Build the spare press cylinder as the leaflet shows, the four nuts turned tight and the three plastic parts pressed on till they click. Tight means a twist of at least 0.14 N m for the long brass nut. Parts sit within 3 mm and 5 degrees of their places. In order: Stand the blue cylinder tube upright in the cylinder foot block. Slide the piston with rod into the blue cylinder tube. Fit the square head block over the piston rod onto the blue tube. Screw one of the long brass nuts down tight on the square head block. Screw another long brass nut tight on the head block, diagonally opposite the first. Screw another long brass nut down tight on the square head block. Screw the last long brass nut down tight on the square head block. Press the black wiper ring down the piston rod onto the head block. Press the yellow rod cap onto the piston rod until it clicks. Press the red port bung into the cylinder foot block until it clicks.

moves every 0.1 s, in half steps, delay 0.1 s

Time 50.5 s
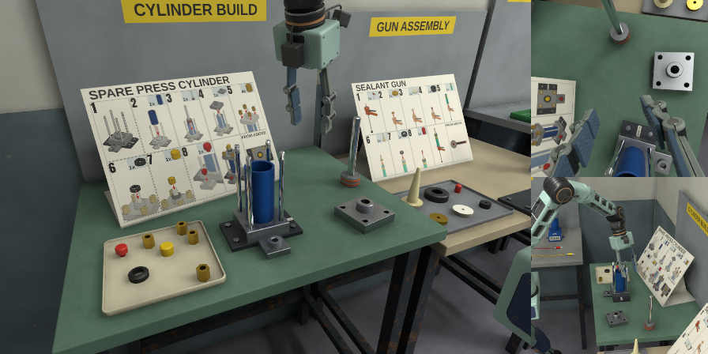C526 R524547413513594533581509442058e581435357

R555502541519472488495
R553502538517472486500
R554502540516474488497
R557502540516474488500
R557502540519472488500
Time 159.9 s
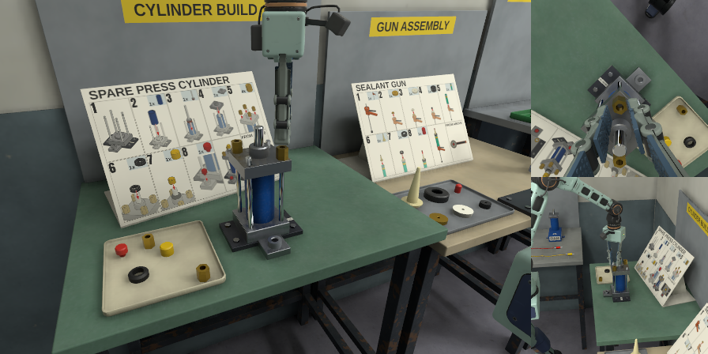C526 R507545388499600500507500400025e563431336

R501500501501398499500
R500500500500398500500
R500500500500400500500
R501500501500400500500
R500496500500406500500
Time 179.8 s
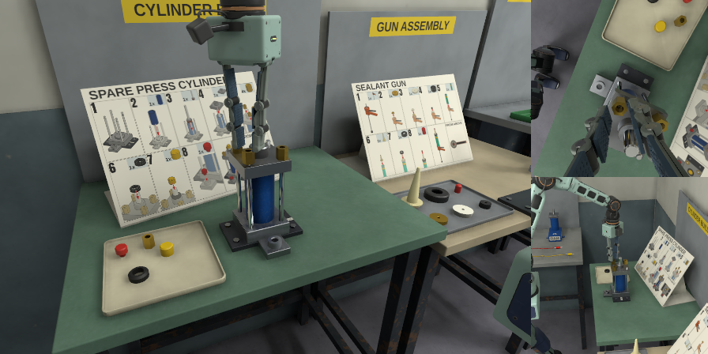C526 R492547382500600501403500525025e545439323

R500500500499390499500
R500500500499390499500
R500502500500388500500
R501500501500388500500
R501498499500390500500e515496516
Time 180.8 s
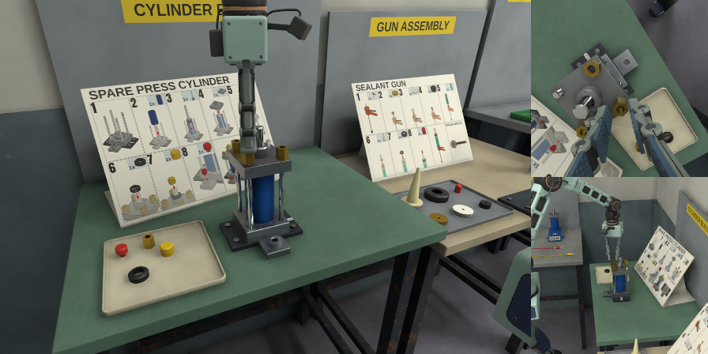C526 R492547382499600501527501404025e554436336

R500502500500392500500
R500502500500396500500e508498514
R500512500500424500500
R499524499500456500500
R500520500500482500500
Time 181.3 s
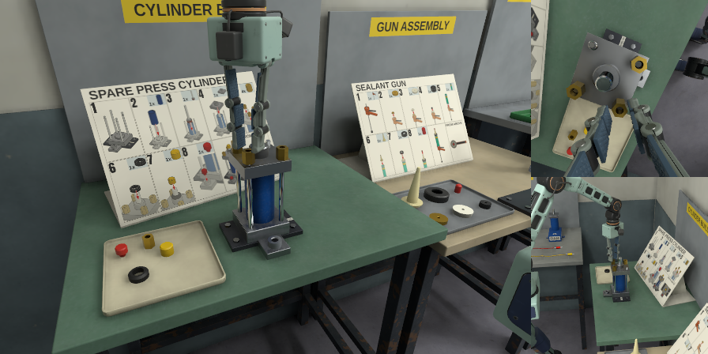C526 R492549382500600500591500458025e556436340

hold
hold
R500500500499500501488
hold
hold
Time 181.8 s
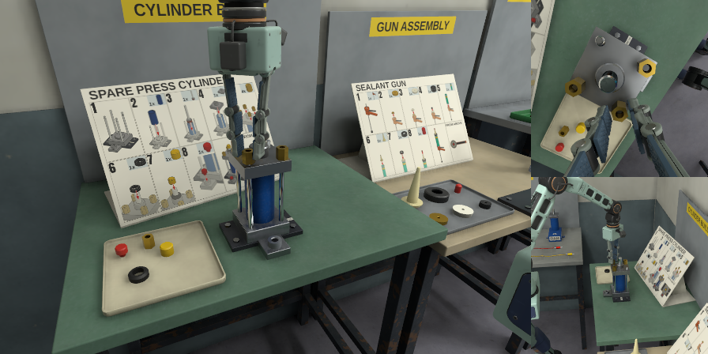C526 R492550382499600500593501463020e556436341

hold
hold
R500500500500500500493
R500500500500508500500
R500500500500546500504
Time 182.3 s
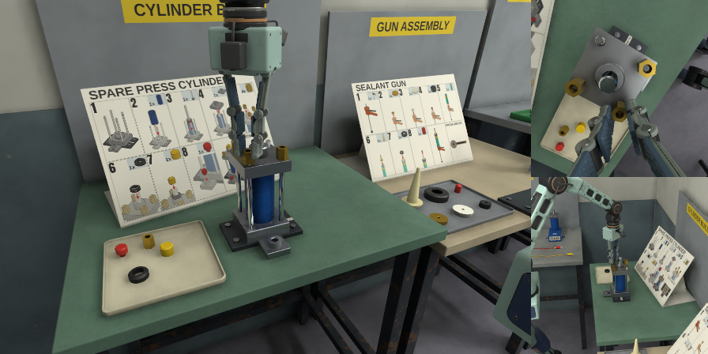C526 R492550382499600500593501462018e556436341

R500500500500584500500
R500500500500602500500
R500500500500606500500
R500500500500606500500e481504474
R499500501500600500500
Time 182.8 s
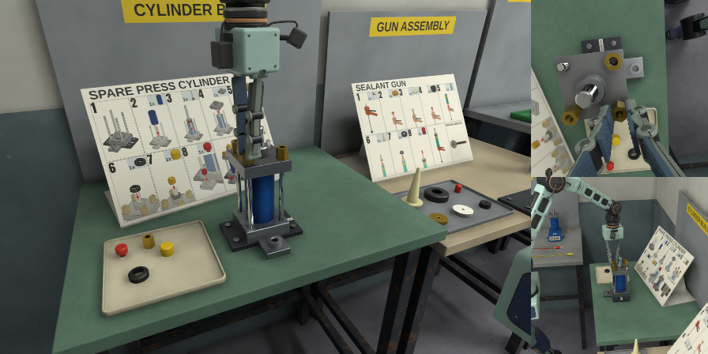C526 R492550382499600500534500406018e552436335

R499500501500576500500
R499500501500548500500
R499500501500538500500
R499500501500536500500
R499500501500534500500
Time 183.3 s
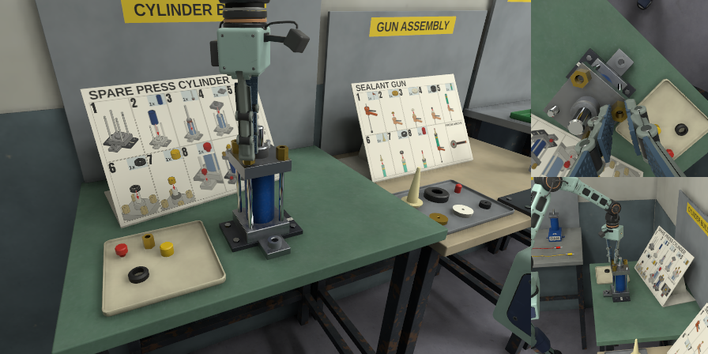C526 R492550382499600500477500403018e550437332

R499500501500538500500
R500500503500564500500
R500500503500590500500
R500500503500604500500
R500500503500608500500e478510474
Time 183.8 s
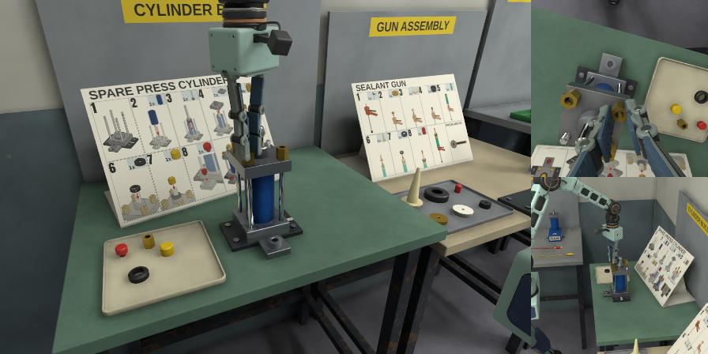C526 R492550382500600501425500434018e547438328

R500500503500606500500
R500500503500608500500
R500500503500606500500
R500500503501606499500
R500500503501604499500
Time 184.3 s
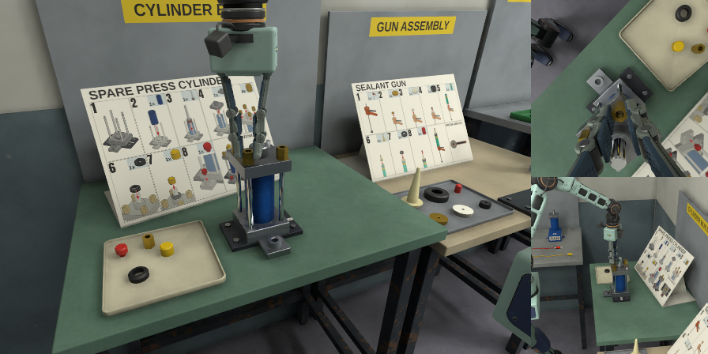C526 R492551382500600500404500529018e542441322

R501500501500606500500e475516474
R503500503500606500500
R501500501501606499500
R501500501501608499500
R501500501501606499500
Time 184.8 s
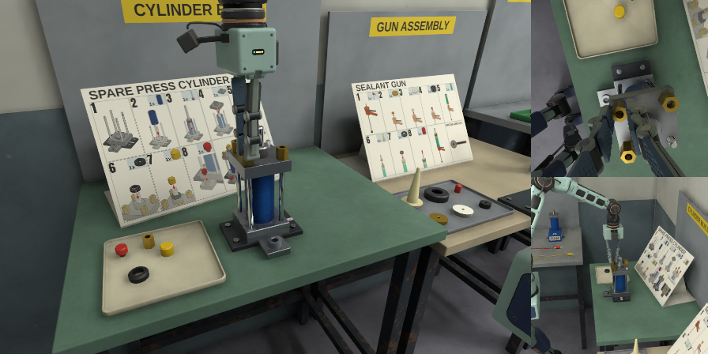C526 R492551382500600500473500596018e536445316

R501500501501604499500
R501500501500606500500e474526475
R501500501500606500500
R501500501500600497500
R500500500500562497500
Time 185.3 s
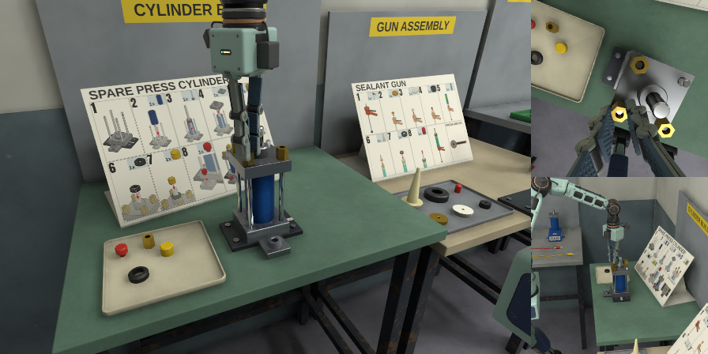C526 R492551383499600499566501575018e529452310

R500500500500522500500
hold
hold
R500500500500500500510
R500500500500500500507
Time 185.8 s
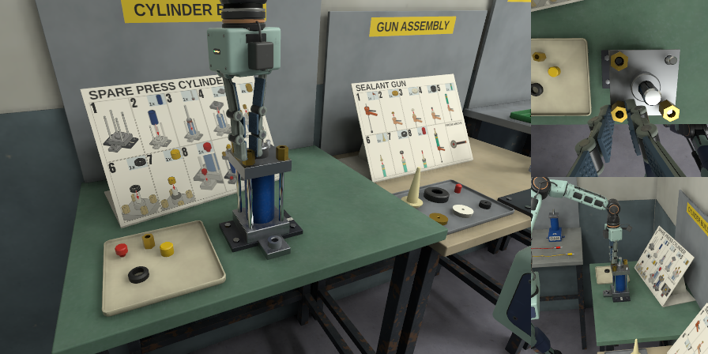C526 R492551383500600499579501561019e529452309

hold
hold
R501492501500492500500
R501480501500482500500
R500478500500456500500
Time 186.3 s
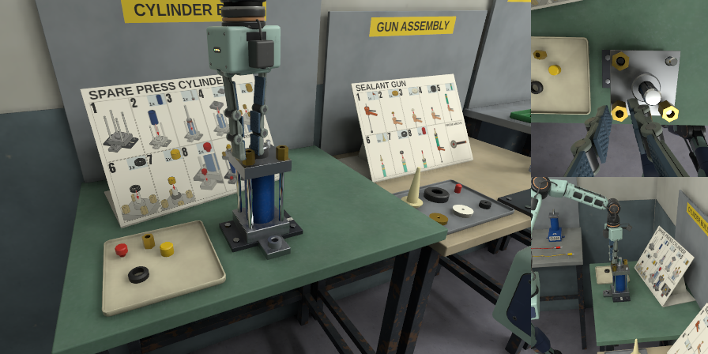C526 R492549383500600499575501566025e530451309

R500488497500420500500
R500496500500398500500
R500500500500392500500e521480519
R500500500500390500500
R500500500500388500500
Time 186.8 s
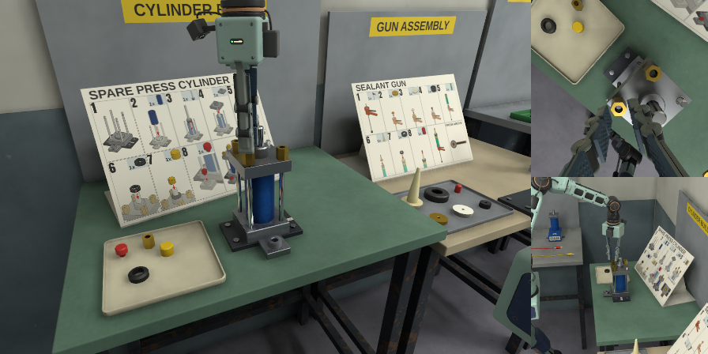C526 R492547382501600500493500600025e536445314

R501498501500390500500
R500500500500392500500
R499500499500392500500
R500500500500390500500e519488520
R501500501500390500500
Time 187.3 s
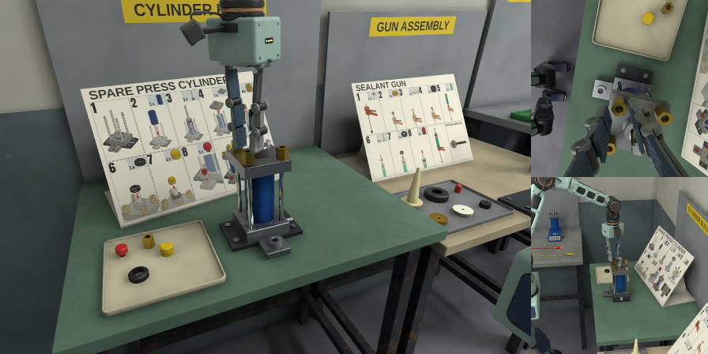C526 R492547382501600501411500545025e542440321

R500500500500388500500
R500498500499390499500
R500500500499392499500
R500500500499390501500
R500500500499390501500e515492519
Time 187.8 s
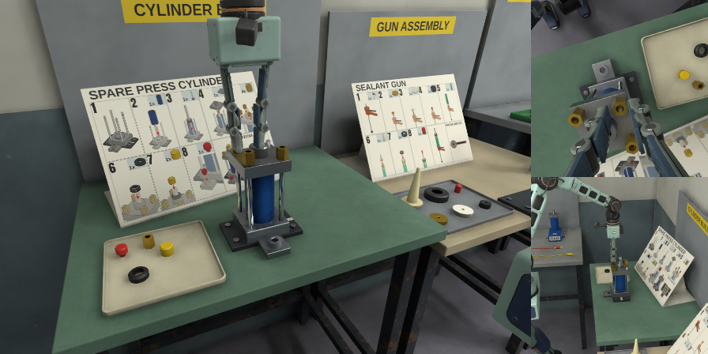C526 R492547382500600501417500445025e548437328

R500500500500390500500
R499502499500390500500
R501500501500390500500
R501500501500390500500
R500500500500390500500
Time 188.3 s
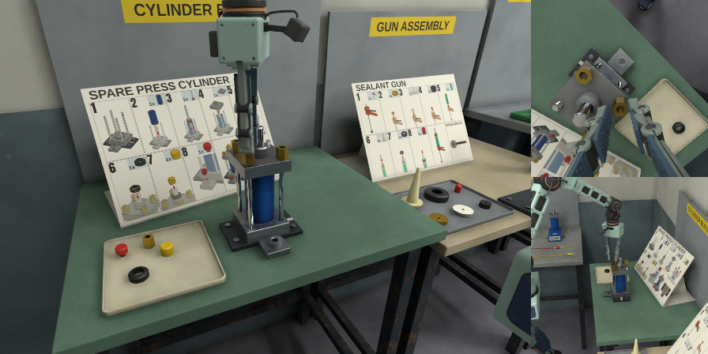C526 R492547382499600500507500400025e552436334

R500500500500392500500
R500500500500392500500e511500514
R500500500500388500500
R499506499500406500500
R500520500500442500500
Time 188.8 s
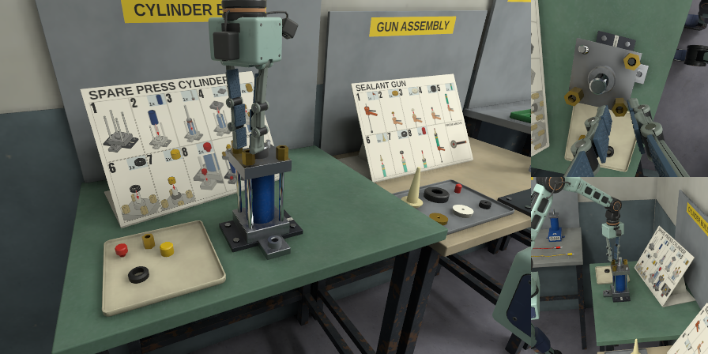C526 R492548382499600500587501451025e556436339

R501524499500470500500
hold
hold
hold
R499500501500500500488
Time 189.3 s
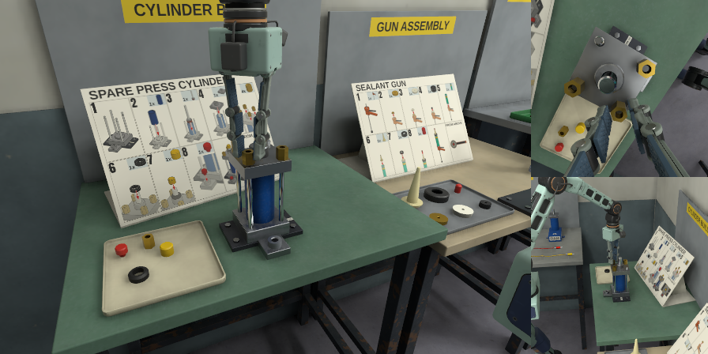C526 R492551382499600500593501463025e555436340

hold
R500500500
hold
hold
R500500500500500500493
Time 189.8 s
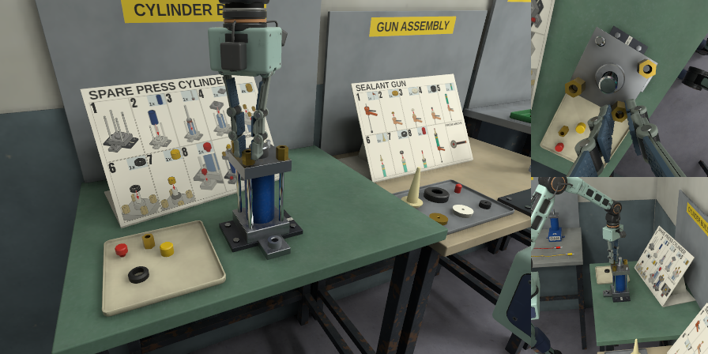C526 R492551382499600500593501463018e555436340

R500500500500524500500
R500500500500568500504
R500500500500596500500
R500500500500606500500
R500500500500606500500e482502475
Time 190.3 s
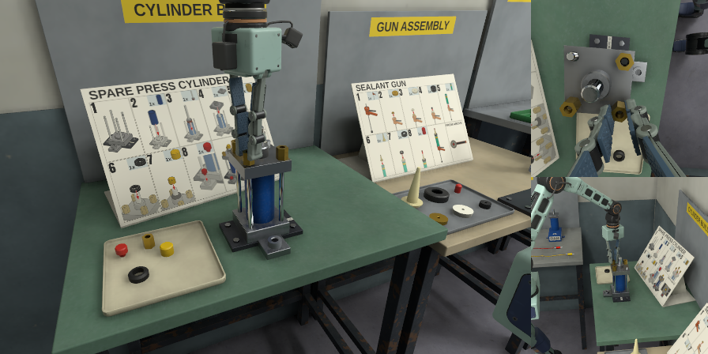C526 R492551382499600500553500415018e553436337

R499500501500606500500
R499500501500606500500
R499500501500606500500
R499500501500588500500
R499500501500562500500
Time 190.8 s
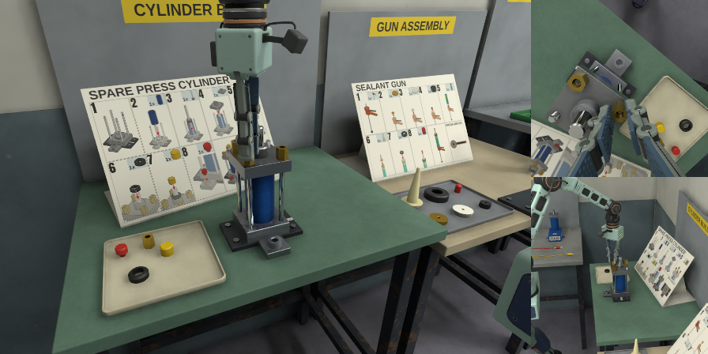C526 R492551382500600500461500408018e549437331

R498500504500542500500
R498500504500536500500
R498500504500534500500e489504488
R498500504500534500500
R500500503501550499500
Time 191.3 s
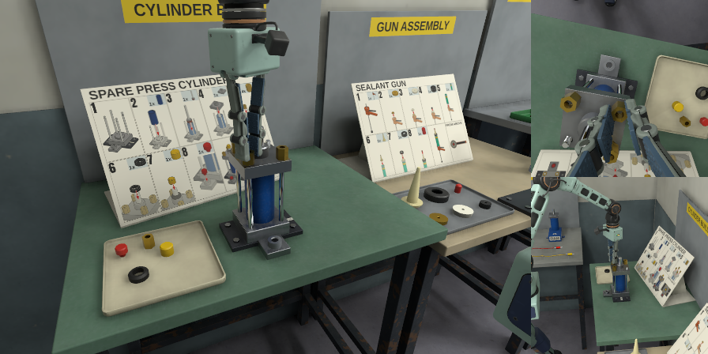C526 R492551382500600500431500428018e547438329

R500500503503580500500
R500500503503598500500
R498500504500604500500
R501500504500606500500
R501500504501604499500e477514472
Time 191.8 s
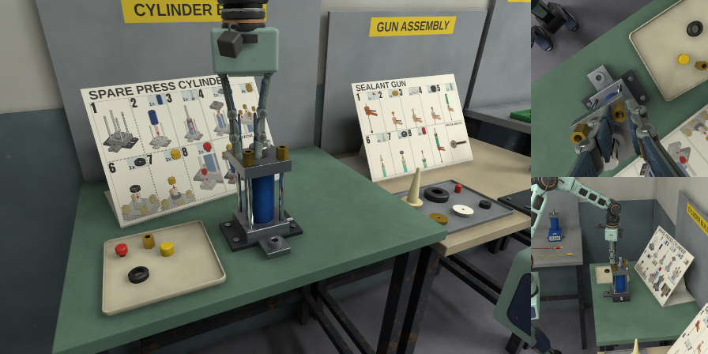C526 R492551382500600500400500508018e543440324

R501500504501608499500
R501500504501608499500
R501500504501604499500
R503500503501606499500
R503500503501606499500e474522472
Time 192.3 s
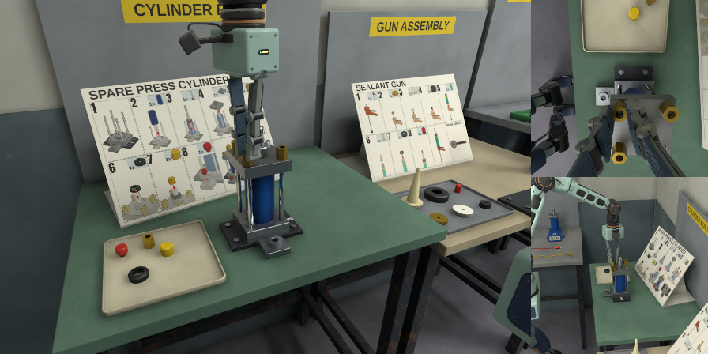C526 R492551382500600499454500589018e537444317

R503500503501606499500
R503500503501606499500
R503500503500606497500
R501500501500608497500
R501500501501606499500e473530474
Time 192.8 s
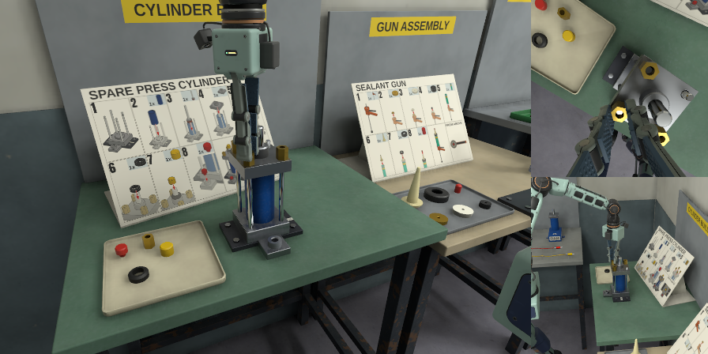C526 R492551383500600499551501586018e531450311

R501500501500582500500
R501500501500540500500
hold
hold
R500500500500498500510
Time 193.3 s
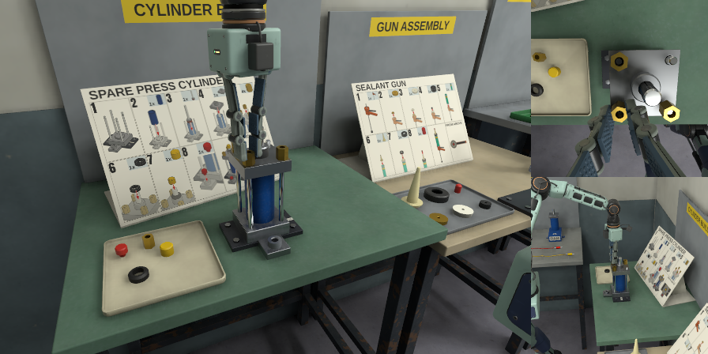C526 R492551383500600499579501561018e528453308

R500500500500500500507
R501500499500500500500
hold
R501498501500498500500
R500488500500488500500
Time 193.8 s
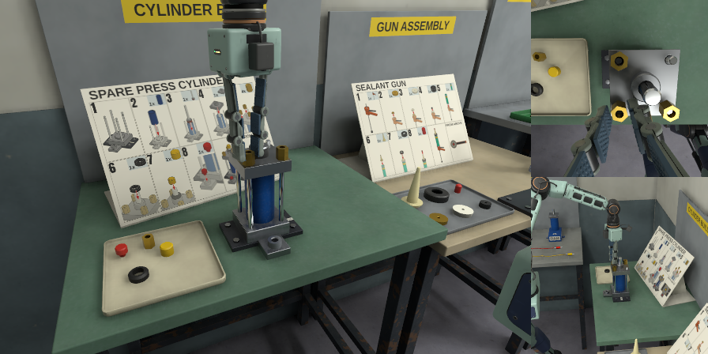C526 R492551383500600499579501562025e528453308

R500476500501472499500
R500480500500440500500
R500494500500410500500
R501500501500398500500
R500500500500398500500e518482519
